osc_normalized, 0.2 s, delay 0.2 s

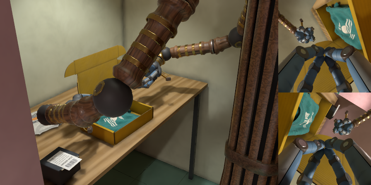R 581 3 174, -15 94 -31, 23 34 91, 3, tips 0 -12 178, 13 0 179, 0 11 177, -12 0 178. L 533 304 169, 15 -94 -32, -33 25 -91, 6, tips 0 13 179, 13 0 179, 0 -13 180, -13 0 179. Base. Camera -461 1039 829, 64 -64 -43, -71 -70 -1

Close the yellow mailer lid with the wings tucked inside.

[0.055, -0.096, 0.054, -0.026, 0.065, -0.030, 0.86, 0.000, -0.029, 0.007, 0.038, 0.000, 0.006, -0.005, 0.038, 0.006, -0.032, -0.002, 0.007, 0.027, 0.105, 0.060, -0.009, 0.081, 0.021, 0.84, 0.000, 0.013, 0.000, 0.010, 0.000, 0.000, 0.000, -0.010, 0.002, -0.010, 0.000, 0.000, 0.000, 0.000, 0.000]
